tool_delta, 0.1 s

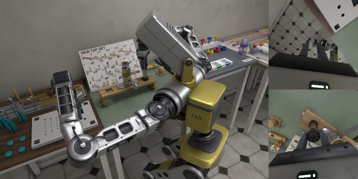R 22 566 1092, -1 100 1, -36 0 -93, 39. L -301 555 609, 0 100 0, 52 0 86, 28. Base. Camera 1535, -5 56 83, 100 8 0

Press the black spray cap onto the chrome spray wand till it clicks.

R500500500500500500491 L501500499 B500500500
